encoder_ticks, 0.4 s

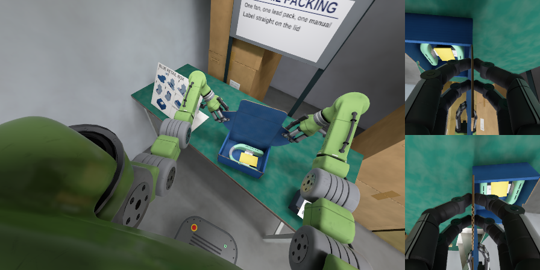R joints 5 34 37 39 77 -140 -121, 651 -150 208, 1 37 -93, -100 4 0, 0, tips 18 -5 146, 18 7 146, -18 6 146, -18 -6 146. L joints 13 33 33 32 86 -127 -137, 649 162 172, 4 -64 -77, 100 6 0, 0, tips 19 5 145, 18 -7 146, -18 -6 146, -18 6 146. Torso joints 752. Base. Camera 103 32 788, 52 26 -82, 44 -90 0
2101,2430,2470,2490,2924,458,675,0,18,-5,146,18,7,146,-18,6,146,-18,-6,146,2194,2428,2419,2410,3023,600,491,0,19,5,145,18,-7,146,-18,-6,146,-18,6,146,752,0,0,2048

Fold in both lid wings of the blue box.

2087,2231,2616,2619,2851,523,920,0,18,26,124,18,-36,110,-18,-37,110,-18,36,111,2187,2120,2609,2648,2921,735,704,0,19,-26,124,18,36,111,-18,36,111,-18,-36,111,752,0,0,2048
